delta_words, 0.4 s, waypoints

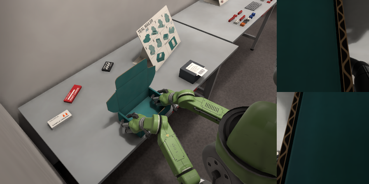R 82 861 757, -49 62 60, -73 7 -67, 2, tips 18 -9 145, 18 9 141, -18 9 143, -18 -9 146. L -85 856 580, -60 64 48, -64 -3 -77, 5, tips 17 7 146, 18 -15 144, -18 -14 145, -18 6 145. Base. Camera 893, -2 73 68, 100 2 0

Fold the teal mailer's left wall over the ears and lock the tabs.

R right 1 down 9 tipaway 1 ccw 2 tipleft 2 close 2t500530480i500470481m500463474r500542467 L down 22 near 2 tipaway 1 tipleft 1 close 5t501493497i500500501m500508497r500492497 B500500500
